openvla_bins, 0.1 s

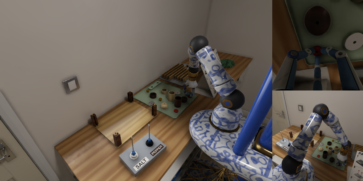R 446 36 1300, 7 82 56, -18 -55 82, 20, tips 0 -17 145, 16 9 146, -16 9 146. Base. Camera 812, -6 -82 -56

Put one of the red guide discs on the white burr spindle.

125 119 119 128 128 128 8 128 128 128 128 128 128 128 128 128 128 128 128
